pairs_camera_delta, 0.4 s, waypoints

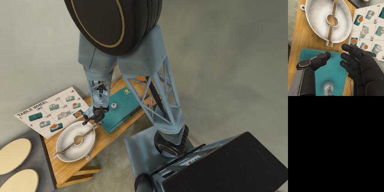R -384 171 727, -54 45 72, -69 -72 -7, 30, tips 0 -28 176, 30 25 178, 0 25 178, -30 25 178. Camera 1627, 0 -59 -81

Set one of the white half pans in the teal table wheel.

position x=-23 y=+157 z=+2 rotation rx=+10.5 ry=-3.7 rz=-12.1 grip=-1 thumb thumb_x=+0 thumb_y=+1 thumb_z=+0 index index_x=+0 index_y=+0 index_z=+0 middle middle_x=+0 middle_y=+0 middle_z=+0 ring ring_x=+0 ring_y=+0 ring_z=+0
